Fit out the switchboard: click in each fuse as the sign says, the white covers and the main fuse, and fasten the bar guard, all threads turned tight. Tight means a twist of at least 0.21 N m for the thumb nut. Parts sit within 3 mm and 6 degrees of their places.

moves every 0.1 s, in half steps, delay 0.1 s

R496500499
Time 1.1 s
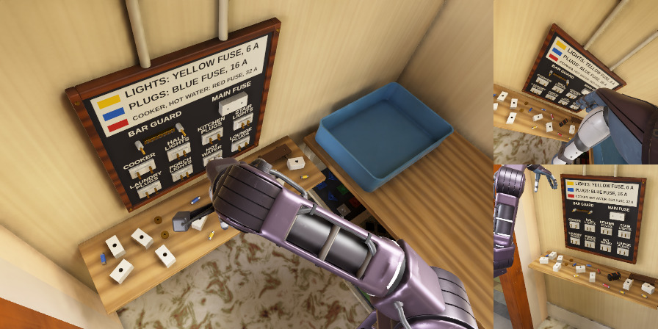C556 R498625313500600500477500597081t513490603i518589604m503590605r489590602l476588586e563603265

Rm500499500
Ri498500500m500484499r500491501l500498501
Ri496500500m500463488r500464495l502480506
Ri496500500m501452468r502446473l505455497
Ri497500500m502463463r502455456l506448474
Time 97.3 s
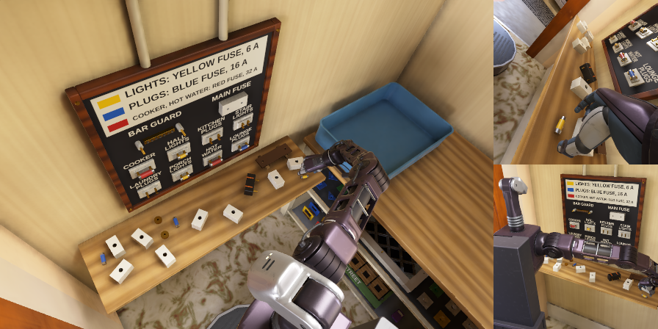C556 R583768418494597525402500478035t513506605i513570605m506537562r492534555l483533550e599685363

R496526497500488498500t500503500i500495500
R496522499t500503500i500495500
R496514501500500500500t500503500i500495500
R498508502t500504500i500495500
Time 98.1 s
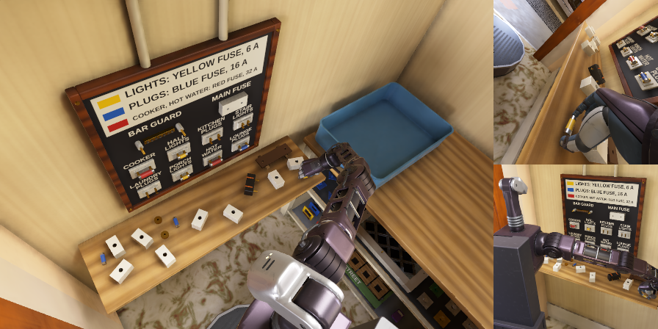C556 R582774418492597525404500471023t513513605i513559605m506537562r492534555l483533550e594694364

Rt500505500i500495500
Rt501508498i501493498
Rt502523494i504478492m500500498r500500498l500500498
Rt504536486i507467482m500500497
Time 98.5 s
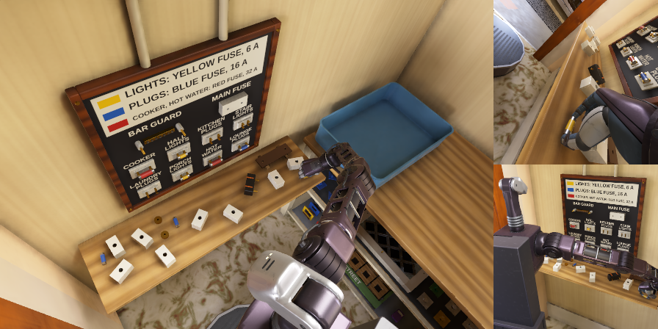C556 R582774418492597525404500471018t513516605i513556605m506537562r492534555l483533550e594694364

Rt503531489i505471486r500500497
Rt502528491i503473488m500500497l501500498
Rt502519496i503482494m500500497r500500498
R500498498t501510498i501490497m500500499r500500499l500500499
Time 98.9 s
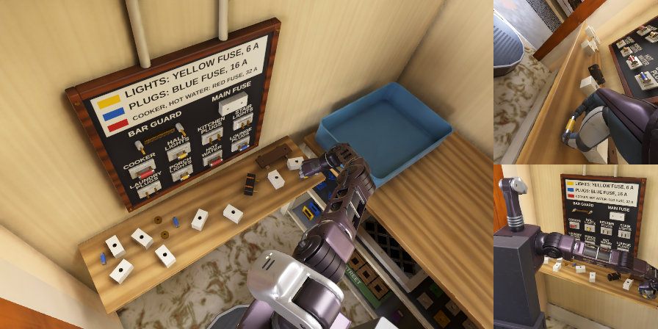C556 R582774418492597525404500471017t513517604i514555605m506537558r492534553l483533548e594694364

R505498497t501500500i499500500m500500502r500500501l500500501
R504498499500500498500t500498500i499502500
R502496498t500496500i500504500l500500501
Rt500496500i500507500m500500501r500500501l500500501
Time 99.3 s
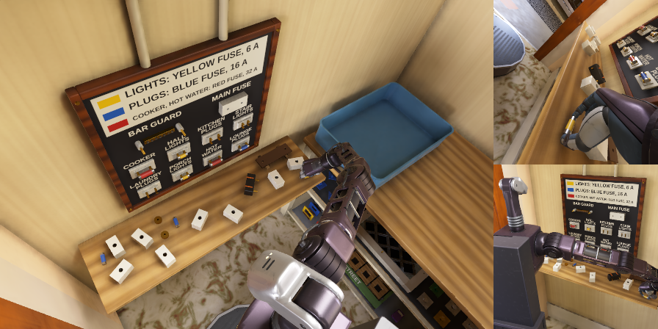C556 R583774419493597525404501471020t513514605i513558605m506537559r492534553l482533548e594695364

Ri500507500m500500502r500500502l500500501
Rt500501500i500505500
Rl500500501
Rm499500501l500500501
hold
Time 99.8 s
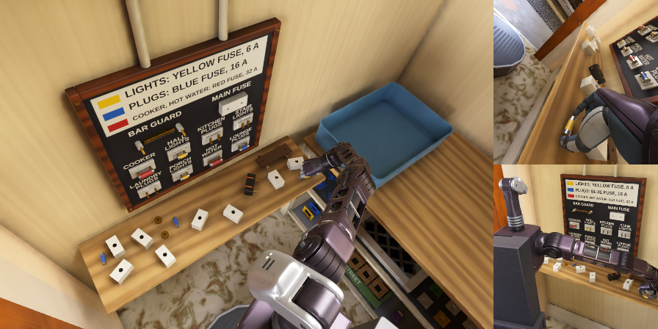C556 R583774419493597525404501471025t513513605i513565605m506537561r492534555l482533549e594694364

hold
Rt500505500i500495500
hold
Rt500505500
Rt500504500i500495500
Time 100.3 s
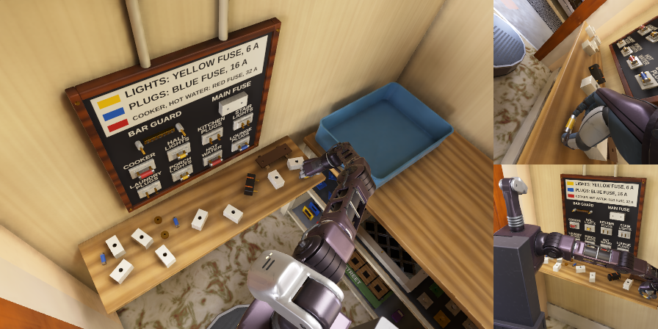C556 R583774419493597525404501471019t513517605i513561605m505537562r492534555l482533550e594694364

Rt500504500i500495500
Rt500508498i501492498
Rt502523493i503478493m500500498r500500498l500500498
Rt504536484i506466484m500500497
Rt505538482i506464482r500500497l501500498
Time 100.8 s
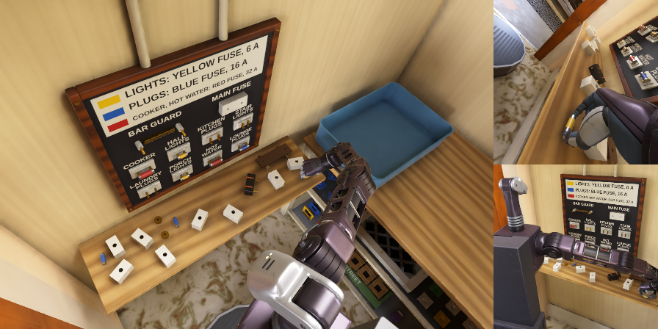C556 R583774419493597525404501471015t513520604i513559605m505537561r492534554l482533549e594694364

Rt505538481i507463480m500500497l501501498
Rr500500498
Rt504537482i507462480m500500497r500500498l500500498
Rr500500498l500500498
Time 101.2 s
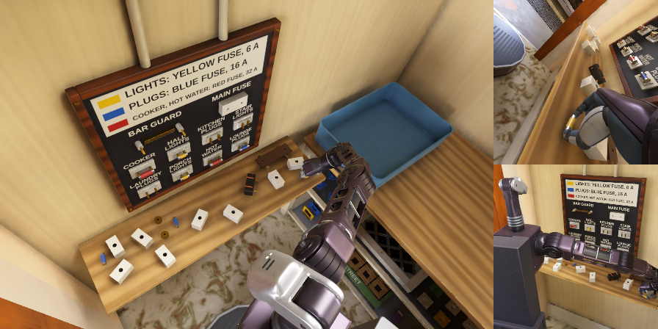C556 R583774419493597525404501471014t514522604i512559605m505537557r492534552l483534547e594694364

R496496497
R496484497m501500498r500500498l500500498
R494468497504498503500
R481446494513498507500
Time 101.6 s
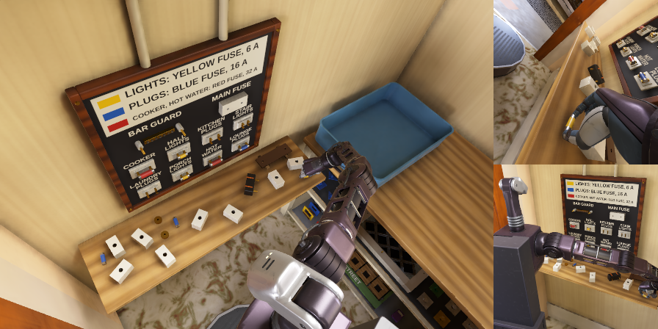C556 R583772419493597525404501471014t513521604i513559605m505537555r492534549l482533544e595693364

R465428491522496510500m500501498r499501499l500501499
R443412487533494517500
R427406486544492523500e539412469
R416406484550490526500e538434463
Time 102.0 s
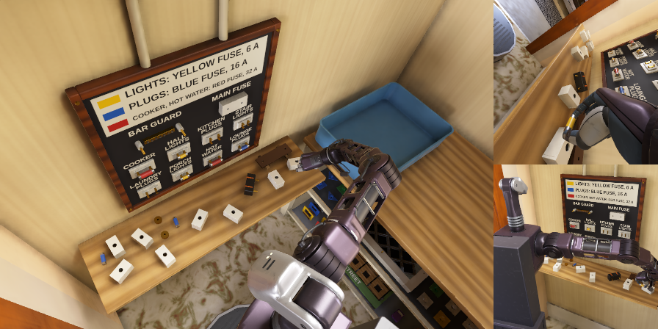C556 R574757418483589542406498467014t513521604i513559605m506538553r491534548l482534543e603676361

R409406484553488531500r500501499l500501499
R407406486553486531500
R407406488555486531500
R406410490555486529500
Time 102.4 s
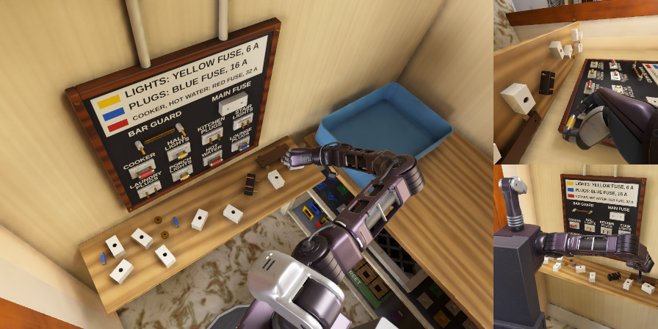C556 R555736416463562569410493458014t513521604i513559605m506538553r491535547l482535543e610665353

R404412489554486527500
R404414491556486525500
R403416493556488525500
R415430498547490521500
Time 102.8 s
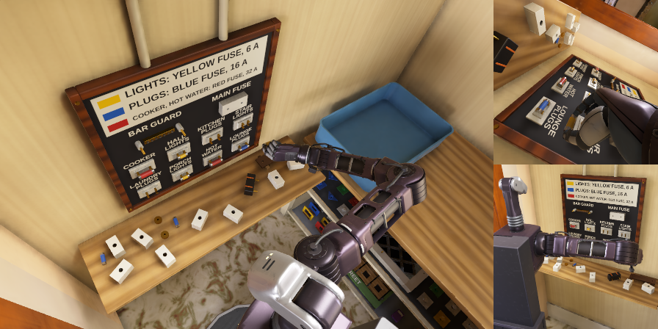C556 R535717415448523582415495447014t513521604i513559605m506538553r491535547l482535542e614668349

R432450503536492515500
R458472508521496506500
R478490510
R491498504502500500500
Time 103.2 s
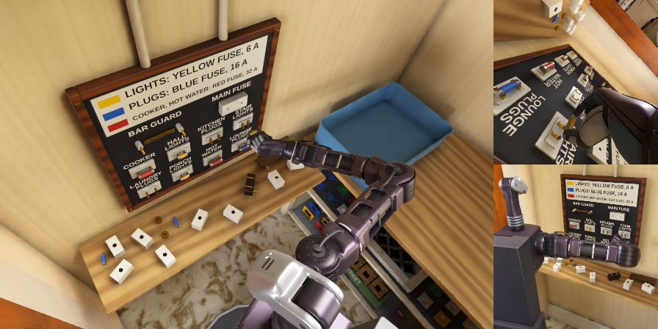C556 R523707416443501582418500443014t513521604i513559605m506538553r491535547l482535542e611673353

hold
hold
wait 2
R497500504
R494500509
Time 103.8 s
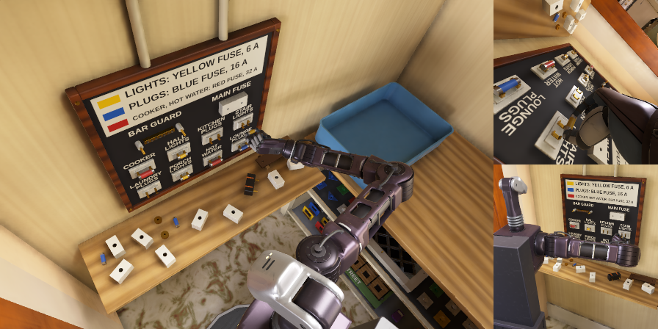C556 R523707416443500582418500443014t513521604i513559605m506538553r491535547l482535542e610674354

R489500514502500498500
R487500516503500496500
R487500516503500496500
R489498516
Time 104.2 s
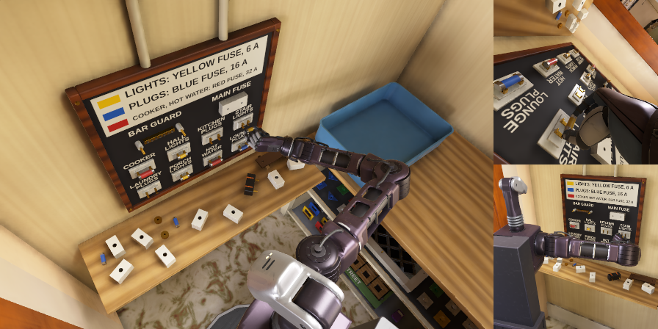C556 R521707419443500582418501443014t513521604i513559605m506538553r491535547l482535542e608674356

R491498515500498498500
R492500511
R492500509
R490500508
